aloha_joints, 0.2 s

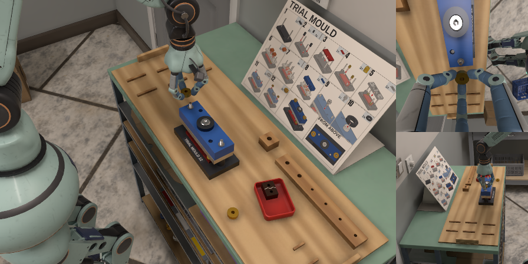R joints 35 12 113 6 49 -163, 340 -245 150, 0 0 -100, -55 83 0, 22, tips 0 -20 146, 17 10 146, -15 8 147. Torso joints 267. Base. Camera -225 -749 848, 51 42 -75, 62 -79 -2
[0.617, 0.213, 1.964, 0.108, 0.849, -2.839, 0.15, 0.000, -0.020, 0.146, 0.017, 0.010, 0.146, -0.015, 0.008, 0.147, 0.267, 0.000, 0.000, 0.000]

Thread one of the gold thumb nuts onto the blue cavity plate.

[0.622, 0.216, 1.963, 0.109, 0.846, -2.844, 0.05, 0.000, -0.013, 0.143, 0.007, 0.004, 0.141, -0.004, 0.002, 0.141, 0.267, 0.000, 0.000, 0.000]
